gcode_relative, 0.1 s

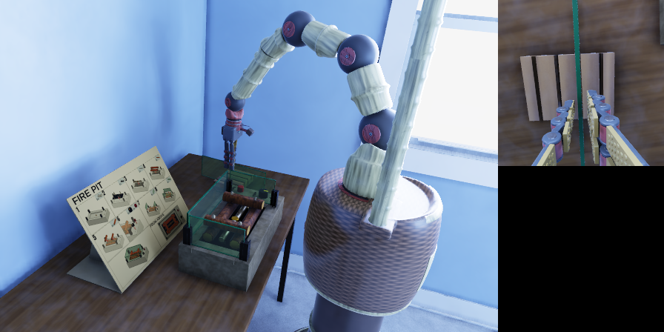R 628 -209 108, 1 0 -100, -3 100 0, 16. Base. Camera -61 1087 793, 38 -82 -43, -89 -45 8

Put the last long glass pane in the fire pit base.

G91 G1 X0.0 Y0.0 Z0.0 A0.0 B0.0 C0.0 S0.6
